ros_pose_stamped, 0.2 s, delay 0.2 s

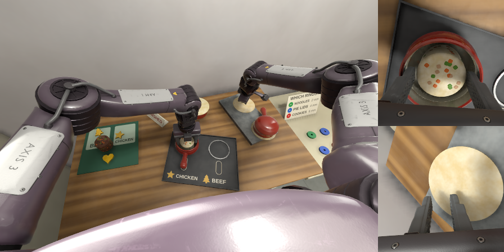R 647 -469 77, 38 -38 -84, -59 60 -54, 25. L 456 -84 64, 0 1 -100, -12 -99 -1, 72. Base. Camera 127 -19 689, 54 -12 -83, -22 -97 0
right_pose: {position: {x: 0.6469, y: -0.4685, z: 0.0772}, orientation: {x: -0.362, y: 0.889, z: -0.260, w: 0.108}}
right_gripper: {position: 0.0247}
left_pose: {position: {x: 0.4560, y: -0.0836, z: 0.0637}, orientation: {x: -0.998, y: 0.058, z: -0.001, w: 0.003}}
left_gripper: {position: 0.0723}
base: {forward: 0.0000, left: 0.0000, turn_left: 0.000}

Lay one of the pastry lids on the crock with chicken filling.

right_pose: {position: {x: 0.6454, y: -0.4694, z: 0.0510}, orientation: {x: -0.362, y: 0.888, z: -0.260, w: 0.108}}
left_pose: {position: {x: 0.4600, y: -0.0747, z: 0.1094}, orientation: {x: -0.997, y: 0.075, z: 0.004, w: 0.000}}
left_gripper: {position: 0.0603}
